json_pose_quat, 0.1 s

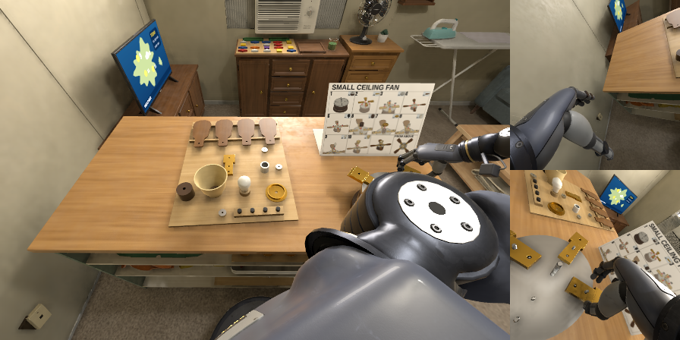R 86 -691 149, 1 -1 -100, 99 13 0, 45, tips 15 17 124, 23 76 126, 6 77 125, -10 40 66, -22 39 59. L 380 331 363, 0 0 -100, -100 0 0, 96, tips 15 12 123, 21 -106 124, 4 -106 125, -13 -107 122, -28 -104 102. Base. Head -40 50. Camera 109 -49 647, 49 -41 -77, -64 -77 0
{"right": {"position": [0.086, -0.691, 0.149], "rotation": [0.006, 0.660, 0.751, -0.002], "gripper": 0.045, "thumb": [0.015, 0.017, 0.124], "index": [0.023, 0.076, 0.126], "middle": [0.006, 0.077, 0.125], "ring": [-0.010, 0.040, 0.066], "little": [-0.022, 0.039, 0.059]}, "left": {"position": [0.380, 0.331, 0.363], "rotation": [0.000, -0.707, 0.707, 0.000], "gripper": 0.096, "thumb": [0.015, 0.012, 0.123], "index": [0.021, -0.106, 0.124], "middle": [0.004, -0.106, 0.125], "ring": [-0.013, -0.107, 0.122], "little": [-0.028, -0.104, 0.102]}, "base": [0.000, 0.000, 0.000], "head": [-0.695, 0.880]}

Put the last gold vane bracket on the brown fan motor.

{"right": {"position": [0.107, -0.675, 0.164], "rotation": [0.006, 0.647, 0.763, -0.002], "gripper": 0.050, "thumb": [0.015, 0.014, 0.124], "index": [0.023, 0.079, 0.125], "middle": [0.006, 0.079, 0.125], "ring": [-0.010, 0.041, 0.065]}, "head": [-0.694, 0.880]}
